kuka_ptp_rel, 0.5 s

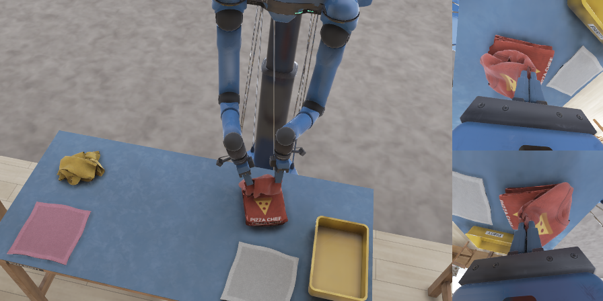R joints -17 15 95 19 -97 -91, 521 -11 187, 9 36 -93, -92 -33 -22, 7. L joints -18 4 110 -4 -102 -55, 481 105 188, 23 0 -97, 92 33 22, 6. Torso joints 783. Base. Camera 1610 138 1691, -63 -14 -77, -24 97 1

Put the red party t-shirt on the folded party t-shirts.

R: PTP_REL {A1 0.67, A2 9.96, A3 -22.30, A4 1.87, A5 5.17, A6 -2.13}
R: GRIP(4.1)
L: PTP_REL {A1 4.20, A2 7.73, A3 -16.71, A4 2.57, A5 2.27, A6 -2.96}
L: GRIP(0.0)
